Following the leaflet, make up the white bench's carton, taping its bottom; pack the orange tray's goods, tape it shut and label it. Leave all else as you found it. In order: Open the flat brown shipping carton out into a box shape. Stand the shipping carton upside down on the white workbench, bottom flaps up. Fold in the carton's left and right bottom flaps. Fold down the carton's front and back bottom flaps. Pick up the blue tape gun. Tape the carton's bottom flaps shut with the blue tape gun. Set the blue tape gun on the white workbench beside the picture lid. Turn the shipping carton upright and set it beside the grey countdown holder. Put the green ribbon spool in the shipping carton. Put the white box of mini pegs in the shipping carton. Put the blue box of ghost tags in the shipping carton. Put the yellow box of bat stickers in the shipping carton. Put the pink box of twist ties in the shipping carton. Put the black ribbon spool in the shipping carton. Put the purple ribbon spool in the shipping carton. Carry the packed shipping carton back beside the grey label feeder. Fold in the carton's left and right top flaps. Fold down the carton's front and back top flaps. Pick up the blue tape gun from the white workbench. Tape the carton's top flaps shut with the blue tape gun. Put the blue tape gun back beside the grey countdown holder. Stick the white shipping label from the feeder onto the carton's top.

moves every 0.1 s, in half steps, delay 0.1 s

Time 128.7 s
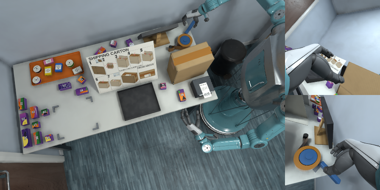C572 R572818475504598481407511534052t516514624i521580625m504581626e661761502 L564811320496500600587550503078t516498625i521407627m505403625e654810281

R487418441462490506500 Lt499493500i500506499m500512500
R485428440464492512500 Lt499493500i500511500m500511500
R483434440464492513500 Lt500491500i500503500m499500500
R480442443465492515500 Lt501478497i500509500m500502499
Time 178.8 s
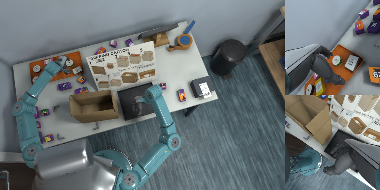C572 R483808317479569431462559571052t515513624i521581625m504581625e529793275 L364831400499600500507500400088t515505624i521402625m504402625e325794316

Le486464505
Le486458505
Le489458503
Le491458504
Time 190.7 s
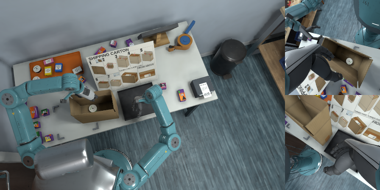C572 R483808317479569431462559571052t515513624i521581625m504581625e529793275 L413779333458590513411456512063t515492624i521415625m504414626e343736318

L495500528502464492500
L492504529502464492500
L490506530502464494500
L489508532502464494500
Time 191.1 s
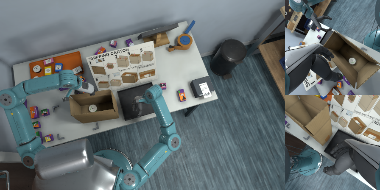C572 R483808317479569431462559571052t515513624i521581625m504581625e529793275 L412780338460592503409461486063t515492624i521414625m504414626e341737317

L486510536502464494500e485498494
L484514537502464494500
L483516539502464494500
L481518540504462495500
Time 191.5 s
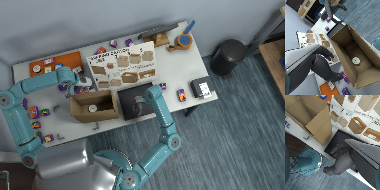C572 R483808317479569431462559571052t515513624i521581625m504581625e529793275 L409782345465593493415465462063t515492624i521414625m504414626e338737317

L480520542504462495500
L478524544504464495500
L477528546504464495500
L475530547504464495500
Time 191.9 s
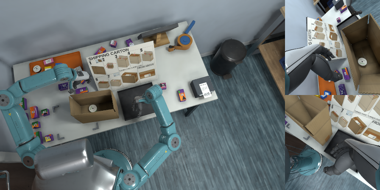C572 R483808317479569431462559571052t515513624i521581625m504581625e529793275 L405786354471595486427469439063t515492624i521414625m504414626e335739317

L475530547505464495500e492506500
L474534549505464495500
L472536550505464495500
L469540552505464495500
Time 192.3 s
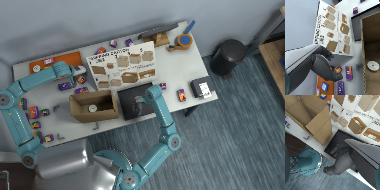C572 R483808317479569431462559571052t515513624i521581625m504581625e529793275 L400793364479596482445473421063t515492624i521414625m504414626e333741317

L469542552505464495500
L469544552507464496500
L469546552508464494500
L467548551508464494500
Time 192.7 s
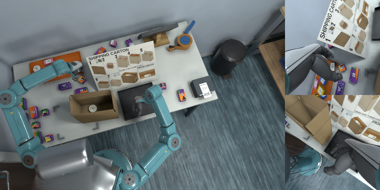C572 R483808317479569431462559571052t515513624i521581625m504581625e529793275 L393802375488597481468478408063t515492624i521414625m504414626e332746318

L465550551508464494500e500518506
L466550549510464494500
L468552549510464494500
L469554545510464492500
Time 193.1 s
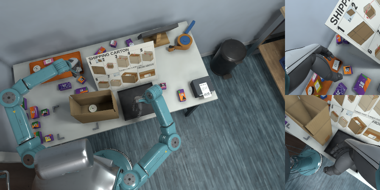C572 R483808317479569431462559571052t515513624i521581625m504581625e529793275 L387812386497599485493485401063t515492624i521414625m504414626e332750320

L469556543510466492500
L470556540510466492500
L472556536511466491500
L473556530513466491500e507522506
